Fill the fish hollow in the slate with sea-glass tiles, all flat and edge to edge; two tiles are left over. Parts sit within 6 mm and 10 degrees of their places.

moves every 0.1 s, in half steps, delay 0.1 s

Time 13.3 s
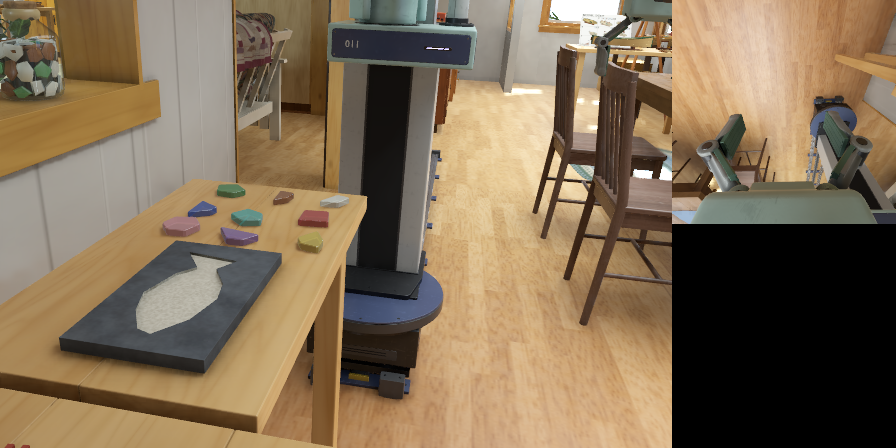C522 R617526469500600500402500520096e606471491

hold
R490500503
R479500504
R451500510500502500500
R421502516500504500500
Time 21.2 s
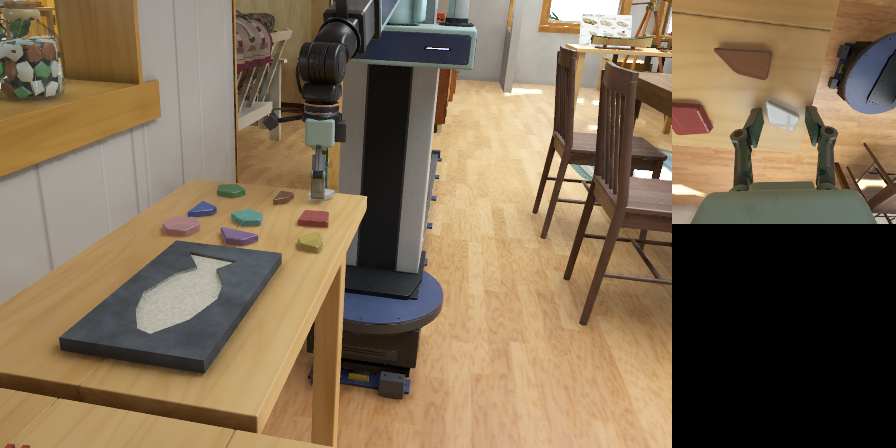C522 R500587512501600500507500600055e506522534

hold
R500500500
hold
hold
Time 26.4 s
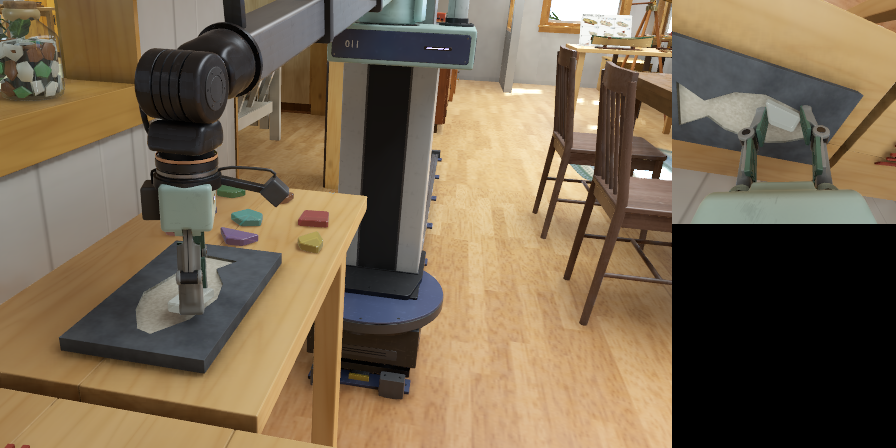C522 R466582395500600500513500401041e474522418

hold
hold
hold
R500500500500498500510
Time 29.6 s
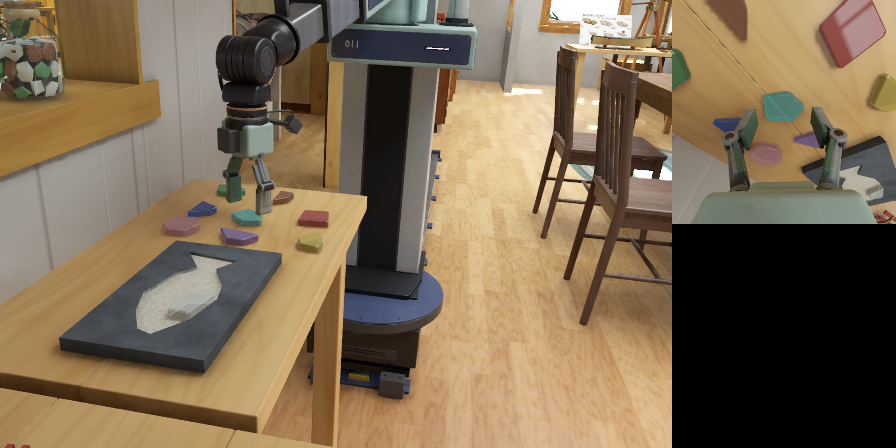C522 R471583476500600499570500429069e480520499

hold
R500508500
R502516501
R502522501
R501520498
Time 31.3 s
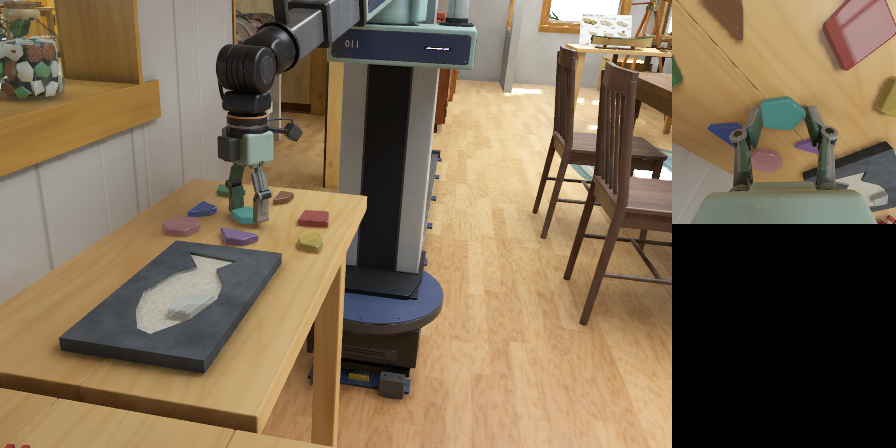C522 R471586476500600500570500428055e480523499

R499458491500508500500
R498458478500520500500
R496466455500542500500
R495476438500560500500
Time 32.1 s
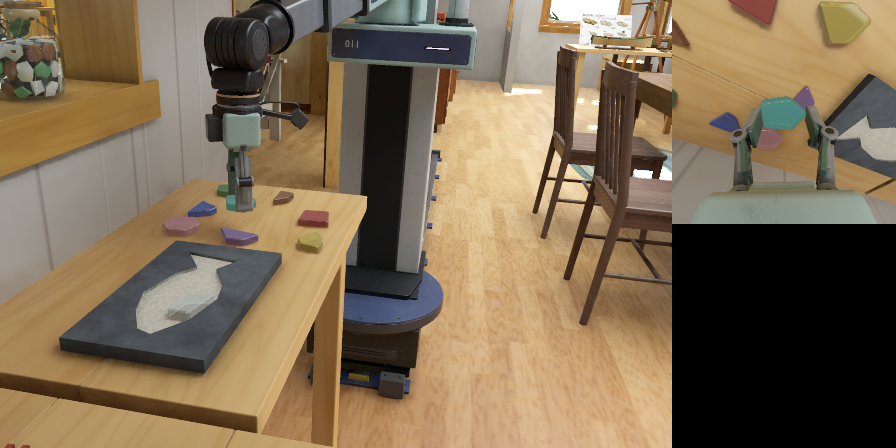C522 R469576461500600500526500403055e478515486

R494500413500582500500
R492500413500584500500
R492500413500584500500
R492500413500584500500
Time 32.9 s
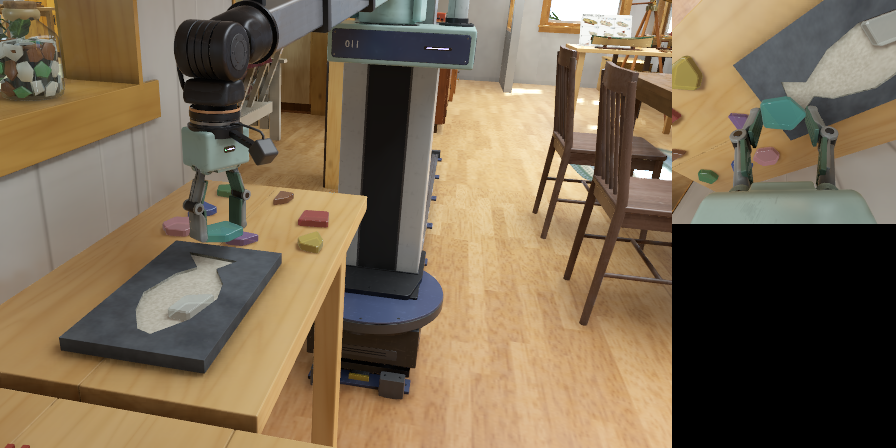C522 R467576430500600500432500427055e475515455

R494502413500584500500
R494504413500582500500
R493508420500576500500
R493512431500568500500
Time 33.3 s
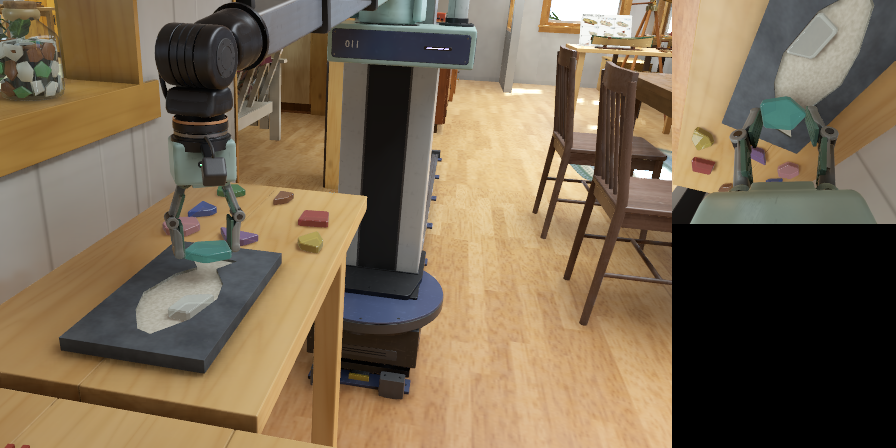C522 R465577415500600500405500468055e473516440

R495512448497552501500
R497512464497534501500
R498508482500518500500
R500504494500508500500
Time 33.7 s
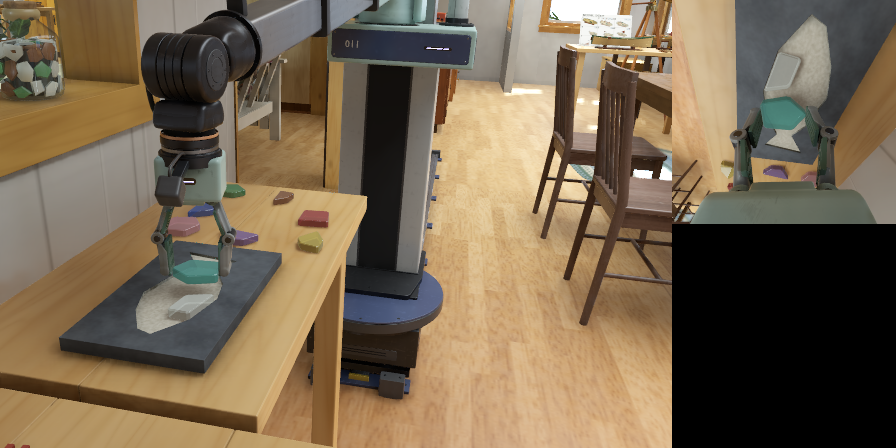C522 R465579406500600500400500498055e472518430

R501502498
hold
hold
R500506500
R499512502
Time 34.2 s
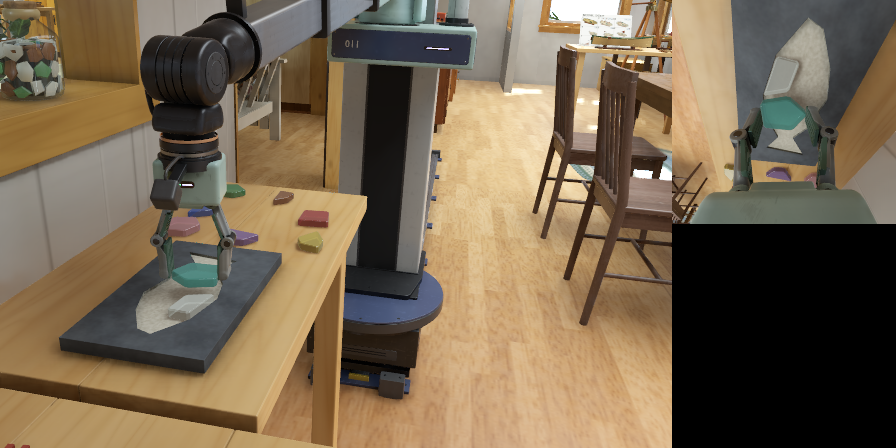C522 R465579406500600500400500499055e472518430

R499516502
R500518500
R500516500
R500514500
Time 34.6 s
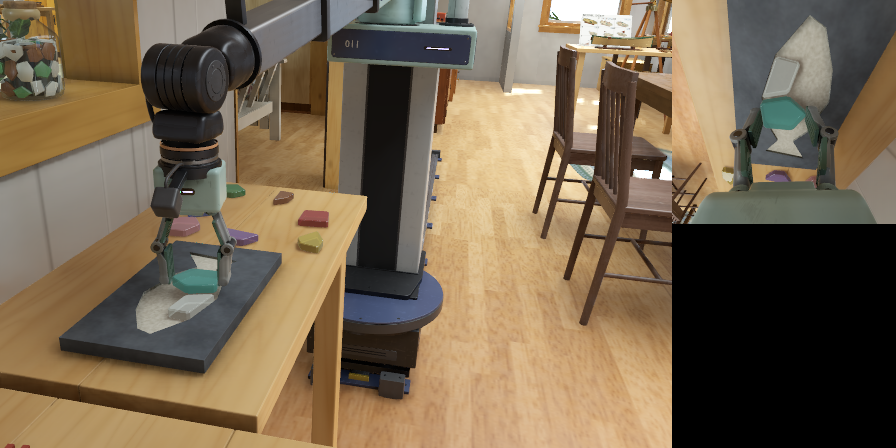C522 R465582406500600500400500499055e472521430

R500510500
R500506500
hold
hold
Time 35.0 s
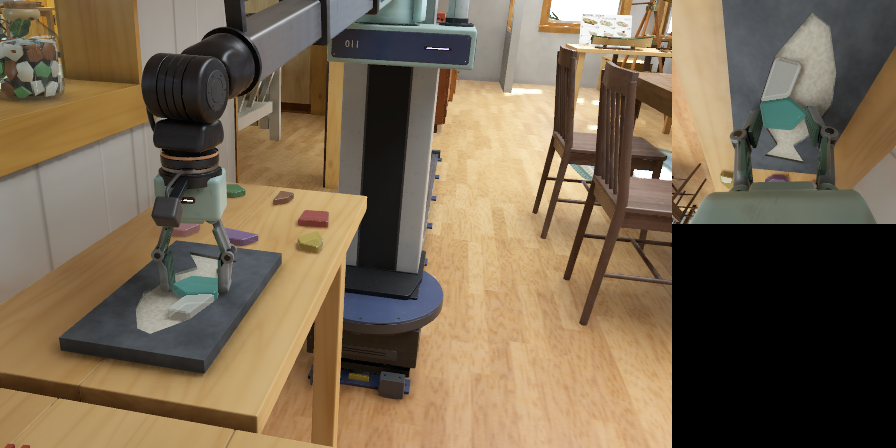C522 R465584406500600500400500499055e472523430

R500500500500500500510
R500500500500500500508
hold
hold
hold
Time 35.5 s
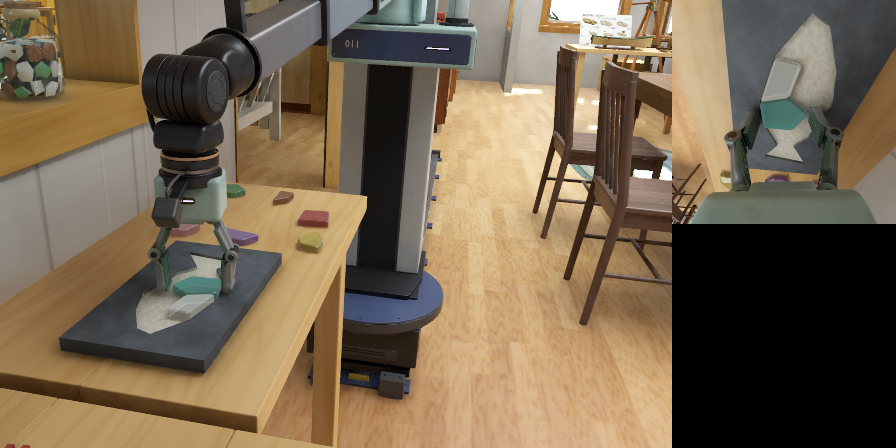C522 R465584406500600500400500499063e472523430

R500492500
R499482502
R500468511500492500500
R502458527500482500500
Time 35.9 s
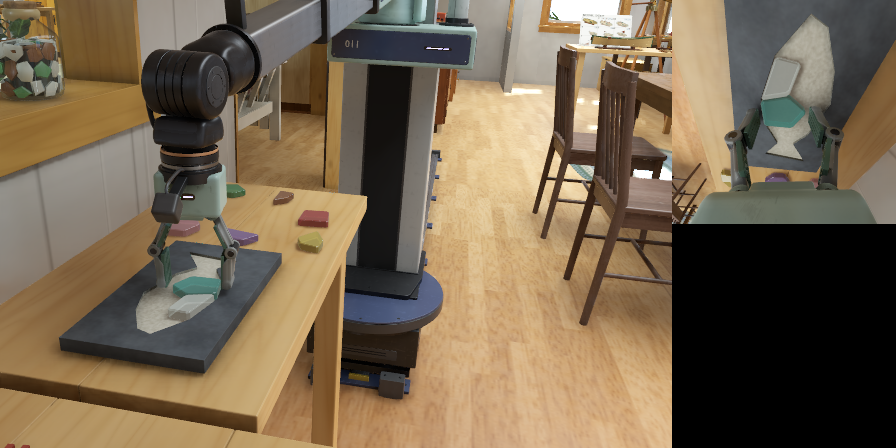C522 R464582406500600500400500499063e472522430

R505460553500464500500
R506470578500448500500
R507484595500436500500
R508492604500430500485
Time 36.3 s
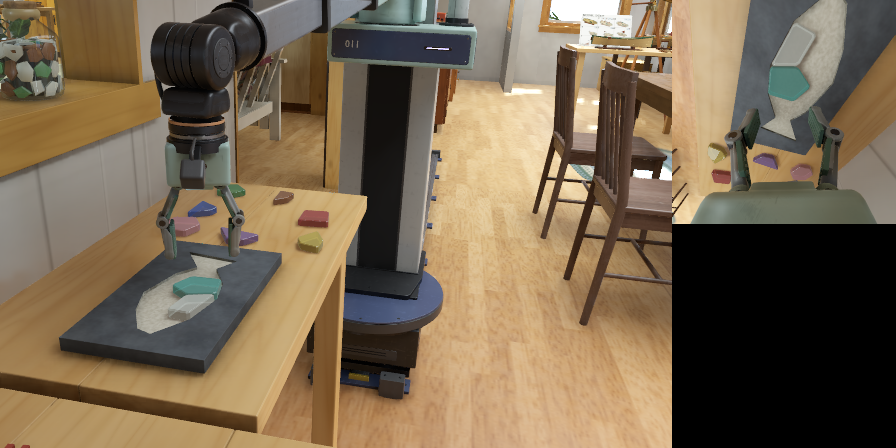C522 R465576418500600499404500471063e473515442

R507498606500428500500
R507500606502426501500
R507504606502426501500
R510510605502428501500
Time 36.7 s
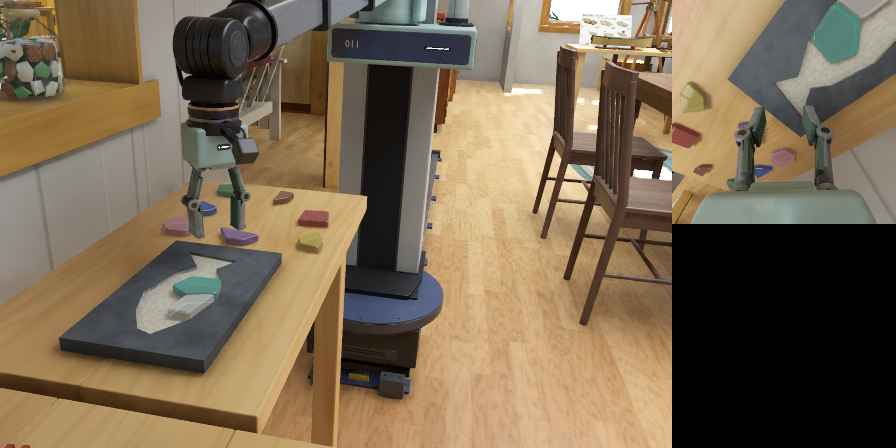C522 R467575437500600500426500433048e475514460

R508518598500434500500
R506526587500442500500
R505530564500456500500
R503530542500470500500
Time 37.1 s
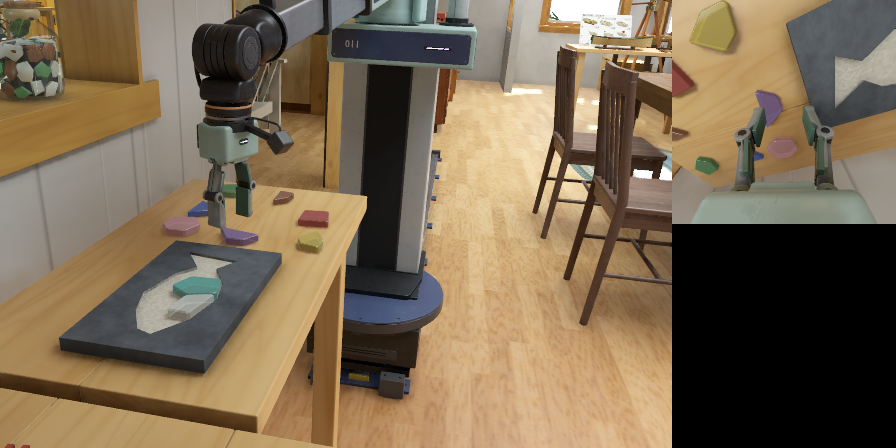C522 R468579451500600499452499412048e477516473

R502522522502484501500
hold
R501502503500498500500
R500500500
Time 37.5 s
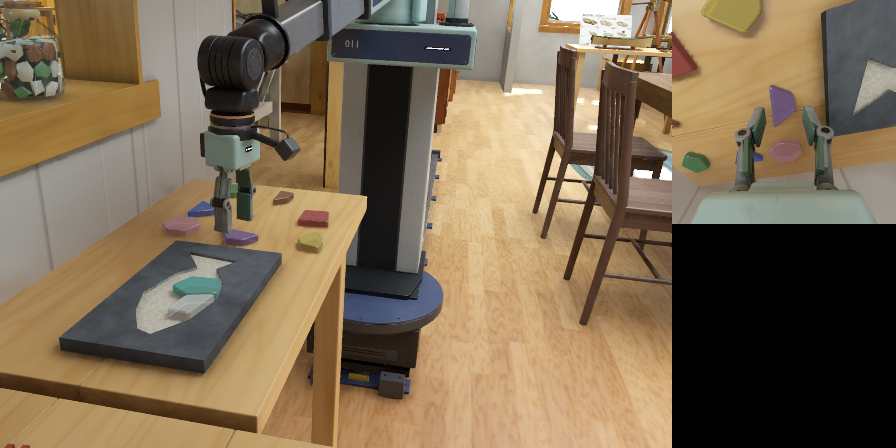C522 R468582455500600500461500408048e477520478

hold
R500502500
R501510498
R501518498
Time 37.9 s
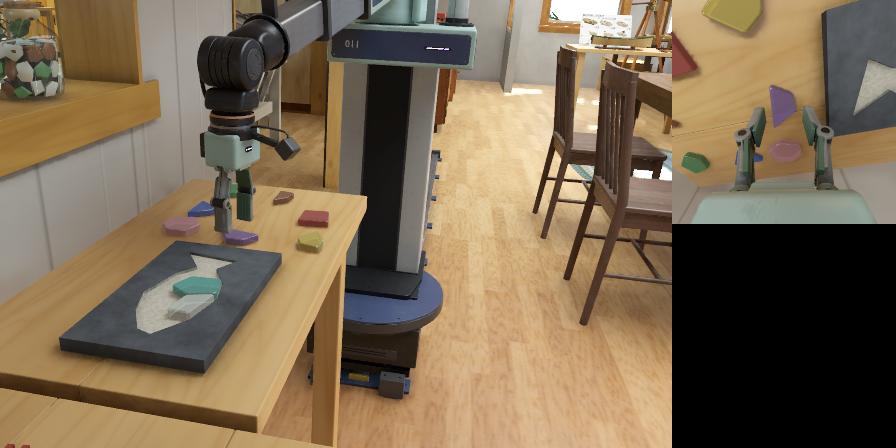C522 R468582455500600500461500408048e477520478

R500522500
R500522500
R500516500
R500512500
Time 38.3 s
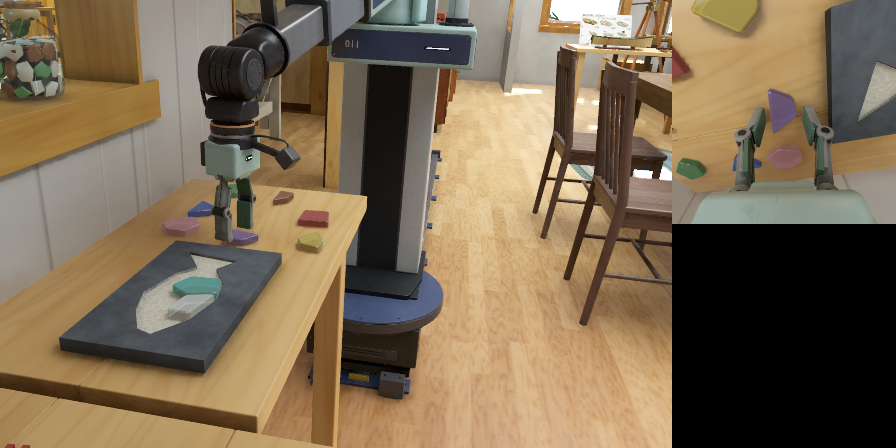C522 R468586455500600500461499408048e477523478

hold
hold
R500500500500500500473
hold
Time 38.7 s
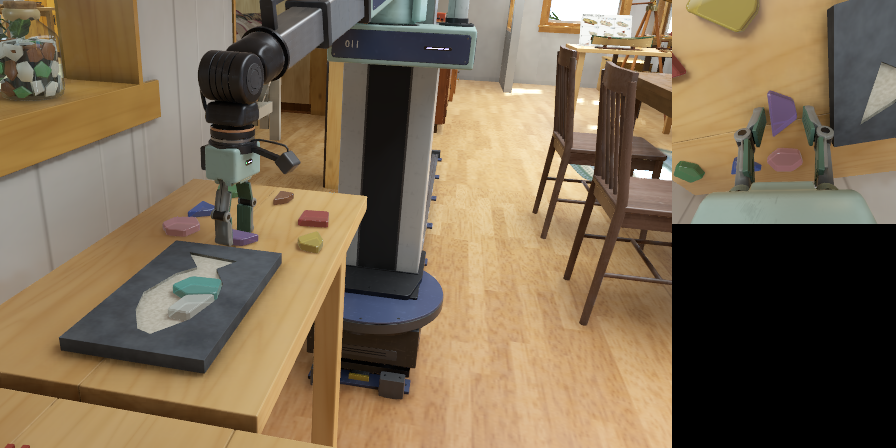C522 R468587455500600500461500408048e477524478

hold
hold
hold
hold
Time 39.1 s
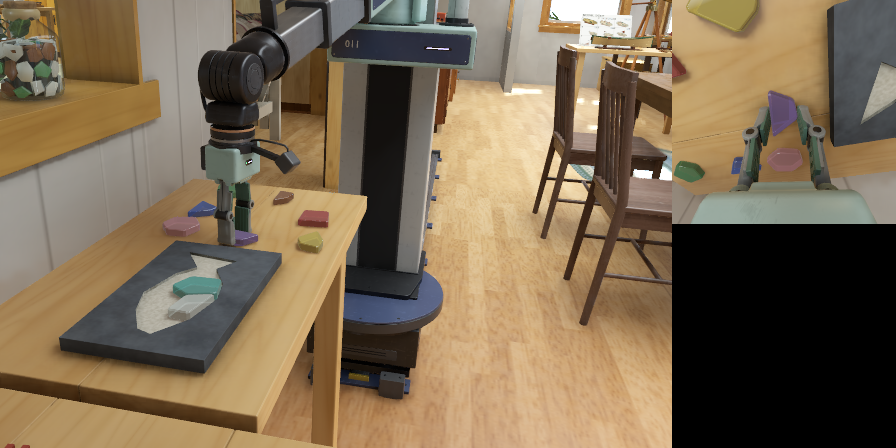C522 R468587455500600500461500408034e477524478

hold
R500492500
R500484500
R500470500
R501462498
R498458488
